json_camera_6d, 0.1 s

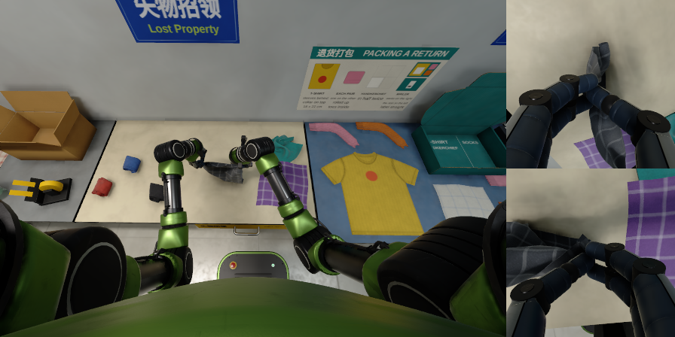R -46 -22 881, 1 21 98, 100 4 -2, 0, tips 0 -6 145, 12 4 147, -12 2 145. L -229 -30 885, 3 36 93, 49 -82 30, 0, tips 0 5 144, 12 -2 146, -12 -3 147. Base. Head 0 62. Camera 1754, 0 -47 -88
{"right": {"position": [-0.046, -0.022, 0.881], "rotation": [0.043, -0.978, 0.205, 0.999, 0.040, -0.019], "gripper": 0.000, "thumb": [0.000, -0.006, 0.145], "index": [0.012, 0.004, 0.147], "middle": [-0.012, 0.002, 0.145]}, "left": {"position": [-0.229, -0.030, 0.885], "rotation": [-0.874, -0.445, 0.197, 0.486, -0.821, 0.298], "gripper": 0.000, "thumb": [0.000, 0.005, 0.144], "index": [0.012, -0.002, 0.146], "middle": [-0.012, -0.003, 0.147]}, "base": [0.000, 0.000, 0.000], "head": [0.000, 1.084]}

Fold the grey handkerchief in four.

{"right": {"position": [-0.047, -0.014, 0.883], "rotation": [0.043, -0.978, 0.204, 0.999, 0.040, -0.020], "gripper": 0.000, "thumb": [0.000, 0.023, 0.125], "index": [0.012, -0.019, 0.133], "middle": [-0.012, -0.019, 0.133]}, "left": {"position": [-0.230, -0.023, 0.887], "rotation": [-0.874, -0.445, 0.197, 0.485, -0.822, 0.298], "gripper": 0.000, "thumb": [0.000, -0.023, 0.125], "index": [0.012, 0.022, 0.131], "middle": [-0.012, 0.021, 0.132]}, "base": [0.000, 0.000, 0.000], "head": [0.003, 1.083]}
